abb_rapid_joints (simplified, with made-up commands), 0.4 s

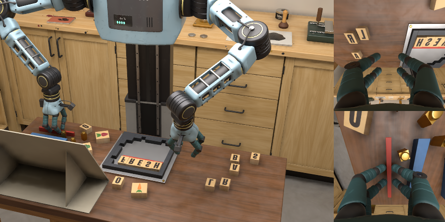R joints 63 78 -127 126 -144 48 -103, 214 -307 24, 0 0 -100, 100 -9 0, 10, tips 19 -14 130, 19 12 130, -19 14 129, -19 -13 129. L joints 81 46 -109 92 -84 81 -51, 396 233 133, -36 4 -93, -10 -99 0, 36, tips 19 26 131, 19 -26 131, -19 -26 131, -19 26 131. Torso joints 909. Base. Camera 1584 391 991, -84 -16 -51, -19 98 0
T_ROB_R: MoveAbsJ [62.5,78.3,-127.1,125.8,-144.2,48.0,-103.0], v10, fine, tool0;
T_ROB_R: g_MoveTo 10.1;
T_ROB_R: Set_thumb [18.6,-14.3,130.2];
T_ROB_R: Set_index [18.6,12.0,129.6];
T_ROB_R: Set_middle [-18.6,13.8,129.3];
T_ROB_R: Set_ring [-18.6,-12.8,129.4];
T_ROB_L: MoveAbsJ [80.6,45.7,-109.3,92.2,-83.7,80.6,-51.0], v10, fine, tool0;
T_ROB_L: g_MoveTo 36.2;
T_ROB_L: Set_thumb [18.6,26.1,130.6];
T_ROB_L: Set_index [18.6,-26.2,131.1];
T_ROB_L: Set_middle [-18.6,-25.6,131.0];
T_ROB_L: Set_ring [-18.6,25.7,131.2];
Set_torso [909.1];
Set_base [0.0,0.0,0.0];

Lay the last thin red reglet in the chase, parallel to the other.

T_ROB_R: MoveAbsJ [61.9,77.5,-127.1,124.8,-144.7,47.4,-102.3], v20, fine, tool0;
T_ROB_R: g_MoveTo 17.0;
T_ROB_R: Set_thumb [18.6,-16.5,130.9];
T_ROB_R: Set_index [18.6,16.7,131.7];
T_ROB_R: Set_middle [-18.6,16.3,130.7];
T_ROB_R: Set_ring [-18.6,-16.8,131.6];
T_ROB_L: g_MoveTo 36.1;
T_ROB_L: Set_thumb [18.6,26.5,130.6];
T_ROB_L: Set_index [18.6,-26.3,131.0];
T_ROB_L: Set_middle [-18.6,-25.4,130.4];
T_ROB_L: Set_ring [-18.6,25.9,131.2];
Set_base [-0.1,0.0,0.0];
